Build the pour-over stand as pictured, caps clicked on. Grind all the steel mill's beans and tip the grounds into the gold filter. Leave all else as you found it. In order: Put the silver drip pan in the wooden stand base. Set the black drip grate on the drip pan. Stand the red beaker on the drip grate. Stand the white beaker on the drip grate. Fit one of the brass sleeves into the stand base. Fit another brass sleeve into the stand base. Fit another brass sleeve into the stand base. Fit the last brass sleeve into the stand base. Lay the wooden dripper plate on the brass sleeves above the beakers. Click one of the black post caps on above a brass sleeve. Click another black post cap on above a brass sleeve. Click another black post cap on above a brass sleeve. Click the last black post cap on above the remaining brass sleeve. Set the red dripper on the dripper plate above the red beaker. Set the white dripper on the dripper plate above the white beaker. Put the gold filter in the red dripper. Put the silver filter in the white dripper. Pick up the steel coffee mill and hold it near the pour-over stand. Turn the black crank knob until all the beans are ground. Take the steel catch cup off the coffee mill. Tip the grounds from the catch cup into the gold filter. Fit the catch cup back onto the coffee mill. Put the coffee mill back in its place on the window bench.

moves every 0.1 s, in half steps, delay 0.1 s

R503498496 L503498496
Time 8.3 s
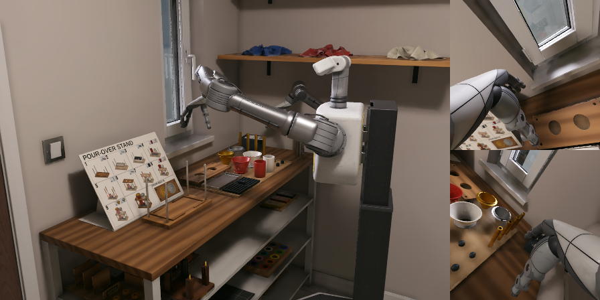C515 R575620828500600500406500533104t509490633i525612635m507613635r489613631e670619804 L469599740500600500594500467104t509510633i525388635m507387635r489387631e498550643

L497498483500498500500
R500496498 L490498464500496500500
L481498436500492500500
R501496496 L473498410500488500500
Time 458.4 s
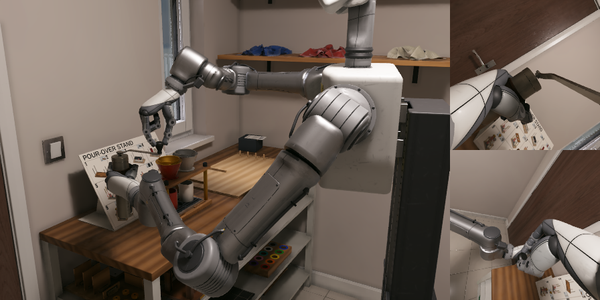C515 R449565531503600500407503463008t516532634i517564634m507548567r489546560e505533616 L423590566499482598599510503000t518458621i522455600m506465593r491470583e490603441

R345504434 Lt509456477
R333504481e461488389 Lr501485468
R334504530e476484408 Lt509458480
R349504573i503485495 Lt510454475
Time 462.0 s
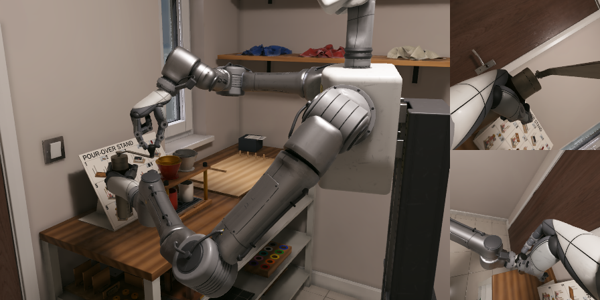C515 R446565528503600500407503463008t516532634i518564634m507548567r489546560e505533617 L423590566499481598599510503000t518458621i522455600m506466593r491470582e490603441

R334506477 Lt510454475
R335508524 Lt509457478
R343504570i502484495 Lt509456477
R367502609 Lt510455476
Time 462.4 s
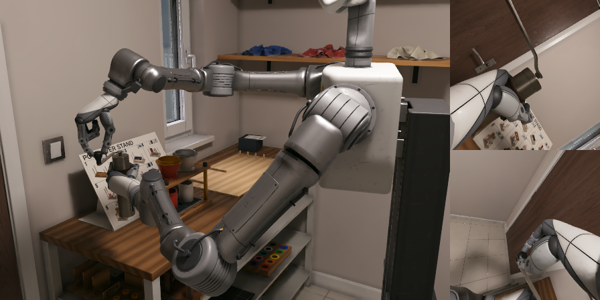C515 R408566522504600500407504463006t516536633i517567635m507548567r489546560e496529588 L424590566499482598600509503000t518458621i522455600m506466592r491470582e489602441

R404502639 Lt510454475
R445502661 Lt509457479
R488500673e511498565 Lt509456478
R531498670e529510623 Lt510455476e495496503
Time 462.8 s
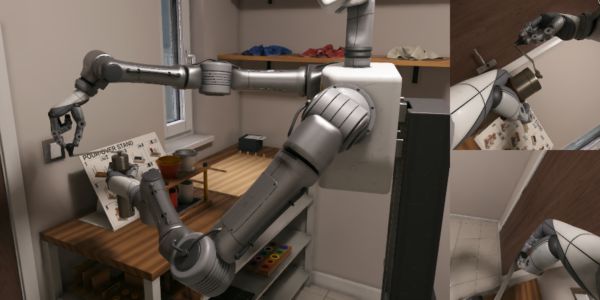C515 R389566551503600500407503463006t516536634i517567635m507548567r489546560e496527592 L424590566498482598600508504000t518458621i522455600m506466592r491471582e489601440

R572496655e553522662 Lt510453474
R609496631e578526670
R641494598e595524663 Lt509457478
R662494559e607522643 Lt509456477
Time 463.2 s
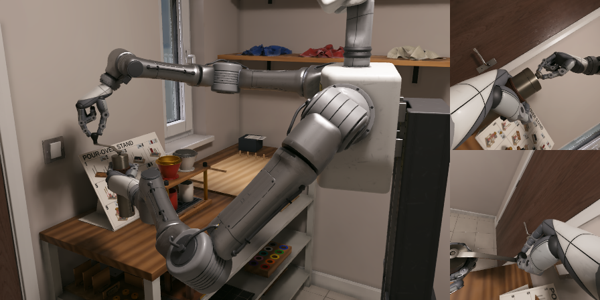C515 R405566581501600500407501463006t516535634i517567635m507548567r489546560e512532628 L424590567499484599600508503000t518458621i522455600m506466592r491471582e487599439

R674496517e605514616 Lt510455476
R672498471e585504582 Lt510453475
R658500424 Lt509457478
R634500386 Lt509455477
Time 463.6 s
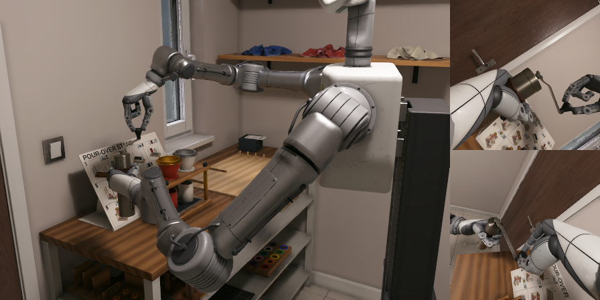C515 R440565582500600500407500463005t516537633i517568635m507548567r489546560e531534648 L425590567498485599599511503000t518458621i522455600m506466592r491471582e488600439

R599502351 Lt510454476
R559504330 Lt510453474
R514504318 Lt509456478
R468502324 Lt510455477
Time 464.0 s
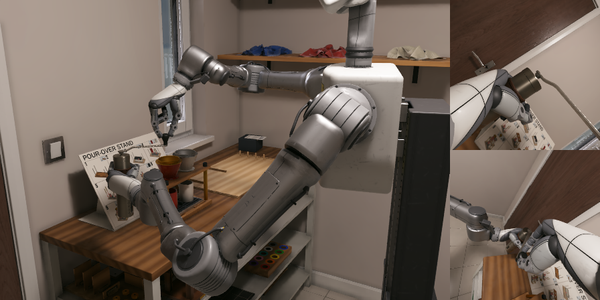C515 R457565558500600500407500464006t516535634i517567635m507548567r489546560e524535641 L424590566498483599599512504000t518458621i522455599m506466592r491470582e490602440

R425504338 Lt510454475
R388504366t504519494i501488496e414490355 Lt510453474
R358504406e436486367 Lt509457478
R340506453 Lt509456477
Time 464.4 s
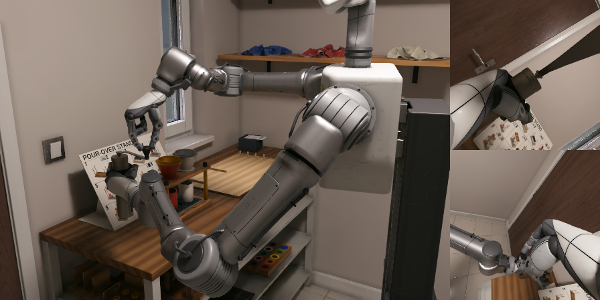C515 R439565522504600501407504463007t516533634i517564635m507548567r489546560e501531606 L423590566499481598600510503000t518458621i522455600m506466592r491471582e489603441

R333506503 Lt510455476i498497457
R342508545 Lt510454475
R361504585t504517495i502485495 Lt509457478
R386504614 Lt509456478
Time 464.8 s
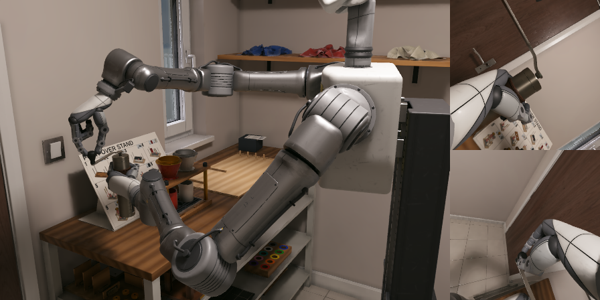C515 R408566522504600500407504463006t516535633i517567635m507548567r489546560e496529590 L424590567499482598600509503000t518458621i522455600m506466592r491471582e489602441

R422502643t504515495 Lt510455477
R460500659 Lt510454475
R504500671e517502588 Lt509457478
R543498668 Lt509456477
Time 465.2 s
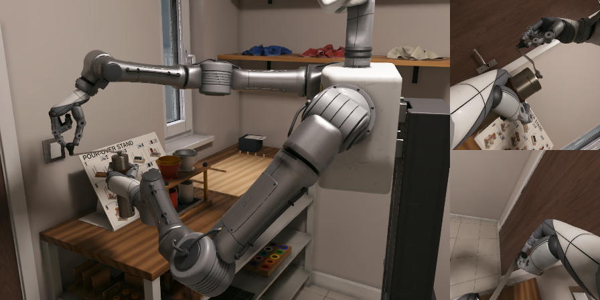C515 R390566549503600500407502463006t516536634i517567635m507548567r489546560e495528587 L424590566498482598600508504000t518458621i522455600m506466592r491471582e489602440

R587496651 Lt510455476
R618496624 Lt510454475i499498457
R647496585e596520655 Lt509457478
R666494548e610512637 Lt509456478
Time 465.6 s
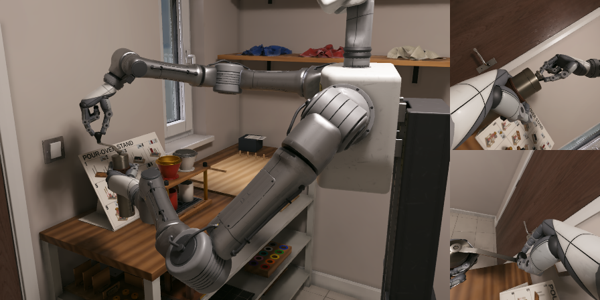C515 R408566583501600500407501463006t516535634i517567635m507548567r489546560e514533631 L424590567499484599600508503000t518458621i522455600m506466592r491471582e487599439

R675496500 Lt510455477
R670498457 Lt510454475m500490465
R650498411 Lt509457478m500491464
R624502374 Lt509456477m500490465
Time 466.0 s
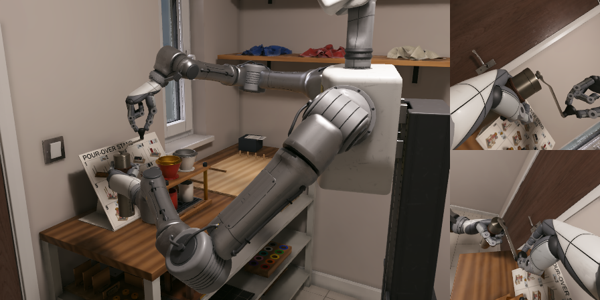C515 R442565581499600500407499463005t516537633i516569635m507548567r489546560e532534648 L425590567498485599599511503000t518458621i522455600m506466592r491471582e487600439

R585502342t503513496i503482494 Lt510455476m500491464
R545502325 Lt510454475m500490465
R499504319 Lt509457479m500491464
R456504324e390496363 Lt509456478m500490465
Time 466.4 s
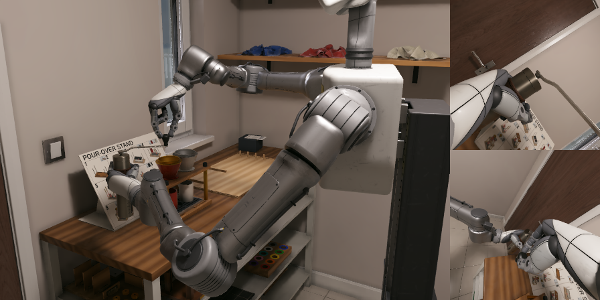C515 R457564550501600500407501463006t516534634i517566635m507548567r489546560e517535633 L424590566498483598599512504000t518458620i522455599m506466592r491471582e490603440

R413504347t504518495i502488496e404490355 Lt510455476m500491464e489484502
R380504377e420490356 Lt510453475
R351508421e441494372 Lt509457478e481482495
R336506465 Lt509456477m499490465
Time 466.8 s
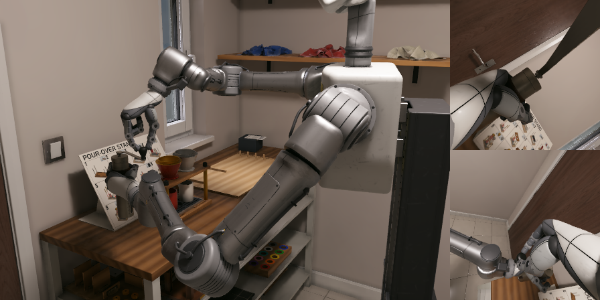C515 R436565521504600501407504463007t516533634i517564634m507548567r489546560e500531604 L424590566499481598600510502000t518458621i522455600m506466592r491471582e490603441

R333506515 Lt510455476m499491464
R343506560 Lt510454475m499490465
R367504600i502485495 Lt509457478m500491464
R396502628 Lt509456477m500490465
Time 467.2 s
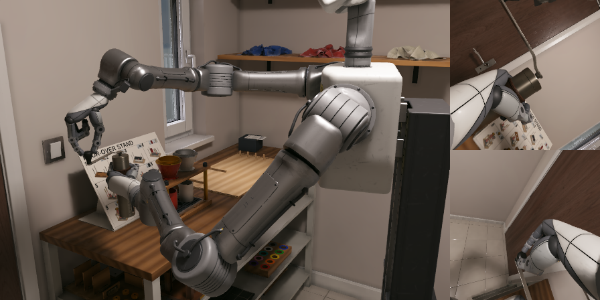C515 R402566526504600500407504463006t516536634i517567635m507548567r489546560e495528586 L424590566498481598600509503000t518458621i522455600m506466592r491471582e489602441

R437502651 Lt510455477m500491464
R475500666 Lt510454475m499490465
R520500672e525510612 Lt509457478m499491464
R563500663e545516656 Lt509456477m499490465
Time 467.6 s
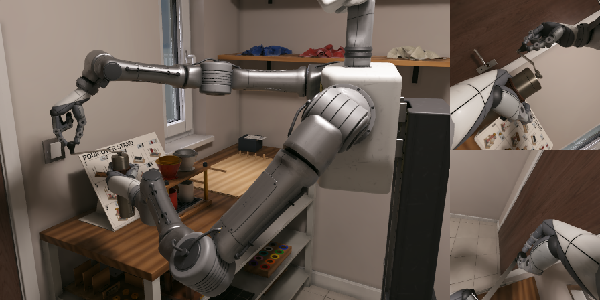C515 R390566557503600500407502463006t516535634i517567635m507548567r489546560e497528597 L424590566498482598600508504000t518458621i522455600m506466592r491471582e488601440

R603498640e573522675 Lt510455476m500491464
R629496606 Lt510454475m500490465
R629496561 Lt509457479m500491464
R614496524 Lt509456478m500490465r502484469
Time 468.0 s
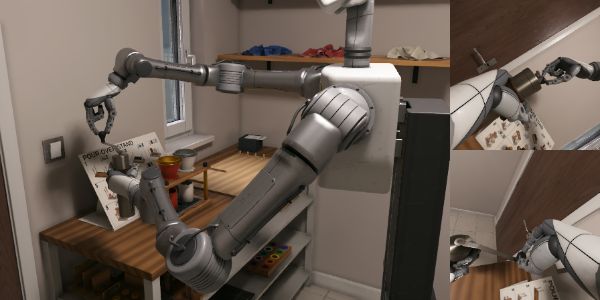C515 R407566582501600500407501463006t516536634i517567635m507548567r489546560e511532626 L424591567498484599600508503000t518458621i522455600m506466592r491471582e487600439

R571500502 Lt510455476m500490464
R529502495 Lt510453475m500490465
Lt509457478i498497457m500490464
Lt509456477m500490465
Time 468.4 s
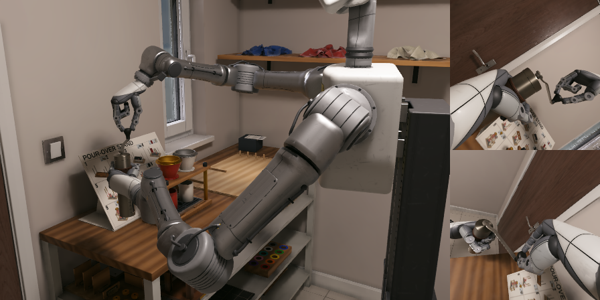C515 R422565586501600500407500463005t516537634i517568635m507548567r489546560e521534638 L424590567498485599599510503000t518458621i522455600m506466592r491471582e487600439

R505502497 Lt510455476m500490464
Lt510454475m500490465
Lt509457479m500490464
Lt509456478m500490465
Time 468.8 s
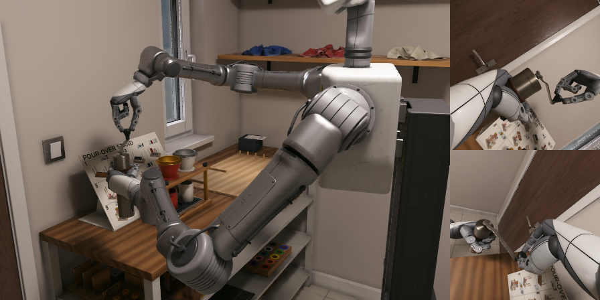C515 R422565586501600500407501463005t516536634i517568635m507548567r489546560e521534638 L424590567498485599599510503000t518458621i522455600m506466592r491471582e487600439

Lt510455476m500490464
Rt503513495i502485495 Lt510453475m500490465
Rt501506498i501493498 Lt509457478m500490464
Rt500499500i501500500 Lt509456477i499498457m500490465
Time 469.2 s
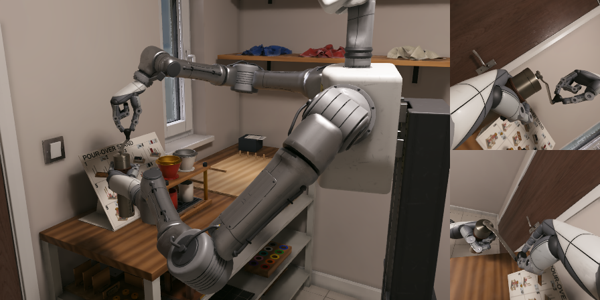C515 R422565586501600500407501463005t516537633i516568635m507548567r489546560e521534638 L424591567498485599599510503000t518458621i522455600m506466592r491471582e487600439

Ri500501500 Lt510455476m499490464
Rt500499500 Lt510454475m499490465
Rt500499500i500499500 Lt509457479m500491464
Rt499498500i500499500 Lt509456478m500490465
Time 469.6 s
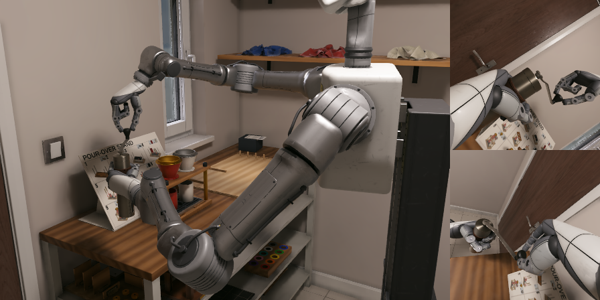C515 R422565586501600500407501463008t516536634i516571635m507548567r489546560e521534638 L424590566498484599599510504000t518458621i522455600m506466592r491471582e488600439

Rt499493500i500503499m500499502r500499502 Lt510455476m500490464
Rt499493500i500504499m500499506r500499505 Lt510453475m500490465
Ri500504500m500498508r500497507 Lt509457478m500491464
Rt499497500m500499508r500498507 Lt509456477m500490465
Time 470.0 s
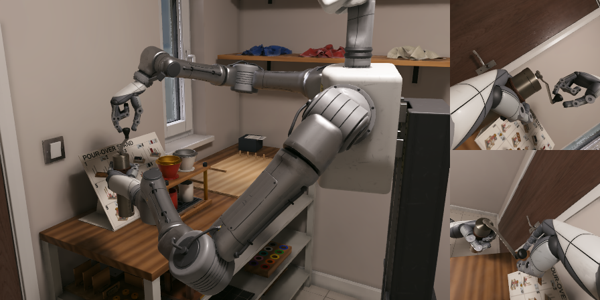C515 R422566586502600500407502463016t515529634i516576635m507547571r489545564e521534638 L424590566498483599599510504000t518458621i522455600m506466592r491471582e488601439

R501498494m500500506r500499506 Lt510455476m500491464
R497498491t500500501m500501505r500500504 Lt510454475m499490465
R497498491t500503501i500496500 Lt509457478m499491464
Rt501504500i500495500 Lt509456478m499490465
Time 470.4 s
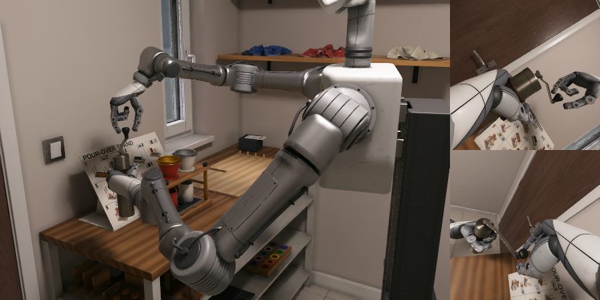C515 R422566585502600500407502463019t515527634i516578635m507547580r489543571e520534637 L424590566497483598599510505000t518458621i522455600m506466592r491471582e489602440

Rt501505500i500495500 Lt510455477m500491464
Rt501505500i500495500 Lt510454475m500490465
Ri500495500 Lt509457478m500491464
Rt500504500i500494500 Lt509456477m500490465
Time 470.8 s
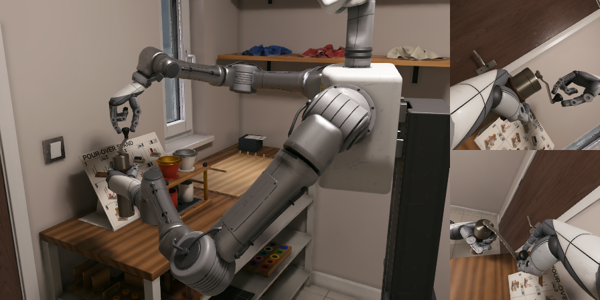C515 R422566585502600500407502463010t516533634i516572636m507547580r489543571e520534637 L424590566497483598599510505000t518458621i522455600m506466592r491471582e489602440

Rt500504499i500495499m500500499 Lt510455476m500491464
Rt501512496i502489496m500500497r500500497 Lt510454475m500490465
Rt502518494i503482494m500500496 Lt509457479m499491464
Rt502518494r500500497 Lt509456478m499490465
